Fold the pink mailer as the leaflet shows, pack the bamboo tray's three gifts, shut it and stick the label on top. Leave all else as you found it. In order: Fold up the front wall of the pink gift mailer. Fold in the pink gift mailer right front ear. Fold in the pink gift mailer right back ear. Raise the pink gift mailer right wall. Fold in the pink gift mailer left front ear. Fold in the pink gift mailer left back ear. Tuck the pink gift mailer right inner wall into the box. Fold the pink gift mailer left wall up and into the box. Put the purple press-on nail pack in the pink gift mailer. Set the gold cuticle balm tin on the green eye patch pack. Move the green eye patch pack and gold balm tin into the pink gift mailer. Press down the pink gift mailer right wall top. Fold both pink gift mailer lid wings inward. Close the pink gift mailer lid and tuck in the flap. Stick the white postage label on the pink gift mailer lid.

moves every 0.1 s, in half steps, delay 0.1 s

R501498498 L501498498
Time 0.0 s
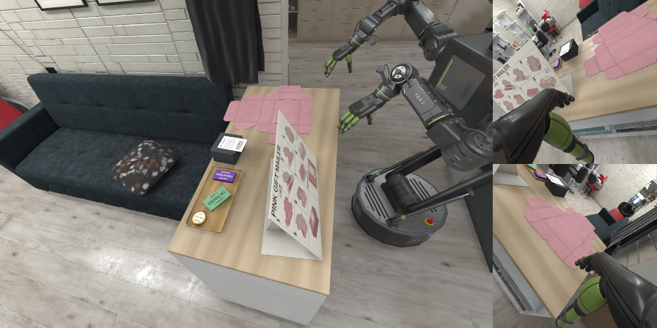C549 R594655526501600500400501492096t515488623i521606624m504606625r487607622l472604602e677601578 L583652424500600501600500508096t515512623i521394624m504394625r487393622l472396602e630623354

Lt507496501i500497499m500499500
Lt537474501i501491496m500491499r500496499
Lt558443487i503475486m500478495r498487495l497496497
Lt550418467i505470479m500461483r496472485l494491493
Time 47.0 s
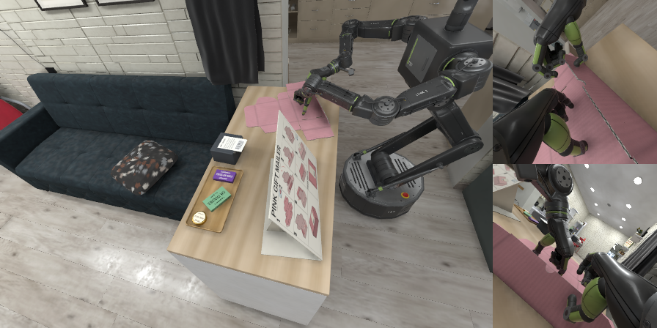C549 R561672520448583483421445473026t516519606i516576608m506544574r490540566l478539560e628636608 L545682498485599500504501400047t511495624i512410625m506456573r491459565l479460559e608643428

R558536500508500472500
R535526499506500481500
R511510499
hold
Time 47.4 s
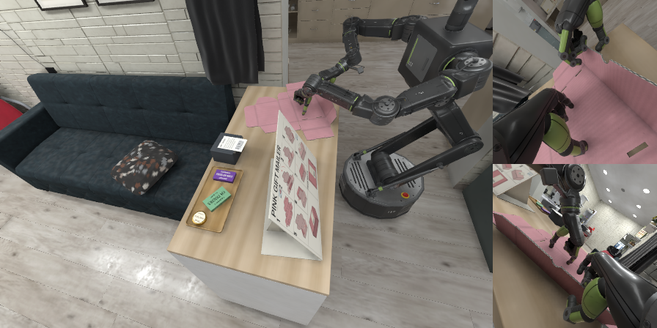C549 R573677521461591487414459471027t516518606i516576608m506544574r490540566l478539560e629635610 L545682498484599500504501400047t511495624i512410625m506456573r491459565l479460559e608643428

hold
R502460525499488502500t500495504i499505505
R507422553499474504500t500491512i499513516
R506412563499470504500t500487516i499513516
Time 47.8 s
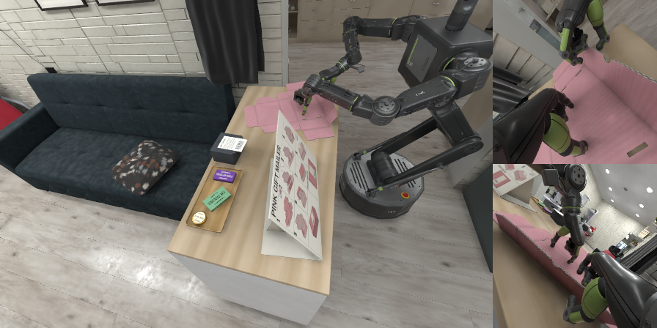C549 R574674523462591485415459468029t516517607i516578609m506544574r490540566l478539560e632633612 L545682498485599500504501400047t511495624i512410625m506456573r491459565l479460559e608643428

R501428557497468503500t500491513e583448554 Le503516503
R492452546496464505500t502495506e569458539
R487476534496464505500t500498502
R485490527497470503500t501499500
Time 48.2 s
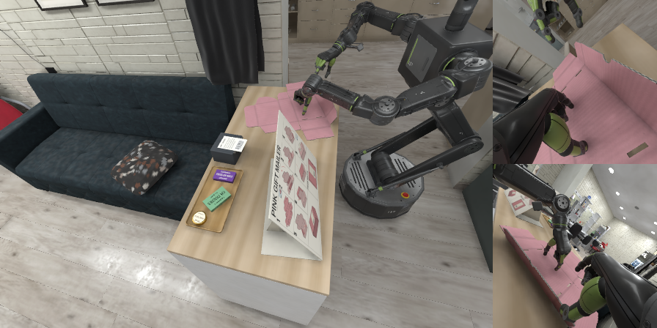C549 R574659536464589473429455446048t517504624i515591625m506544574r490540566l478539560e651620626 L545682498484599500504501400047t511495624i512410625m506456573r491459565l479460559e608643428

R484498521497478503500
R486502517499482502500t499499500
R484506518499484502500
R479520524497482503500
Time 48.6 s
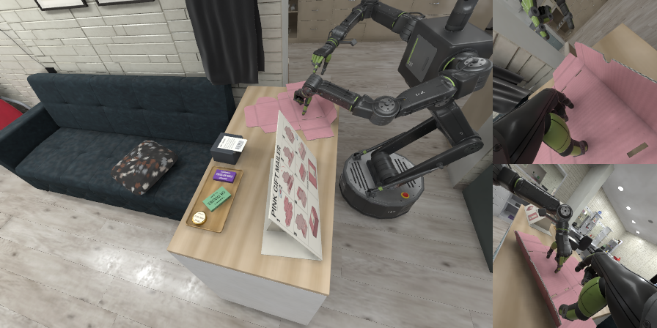C549 R571658540468588466439453436049t516503624i515591625m506544574r490540566l478539560e653618626 L545682498484599500504501400047t511495624i512410625m506456573r491459565l479460559e608643428

R477536530497482503500
R477544530499482502500
R484548518500486503500
R492558503500490503500
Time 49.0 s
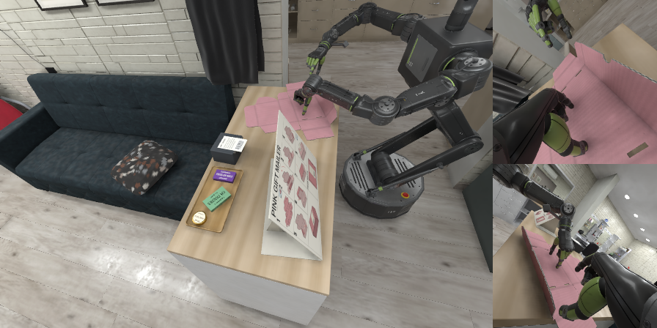C549 R567666547471587460449450430050t515502624i515591625m506544574r490540566l478539560e652629626 L545682498484599500504501400047t511495624i512410625m506456573r491459565l479460559e608643428

R496556483499498502500
R499546465500504500500
R492522454501508498500
R480498453501512498500
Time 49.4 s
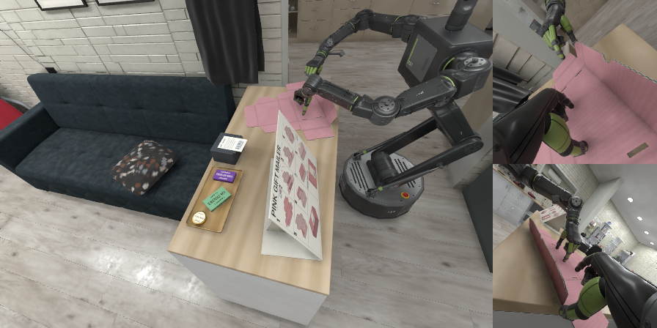C549 R567677542471587459449450430050t515502624i515591625m506544574r490540566l478539560e648632624 L545682498484599500504501400047t511495624i512410625m506456573r491459565l479460559e608643428

R462484462500510500500
R448480474
R445482471500492500500t499501500
R453484459502480501500
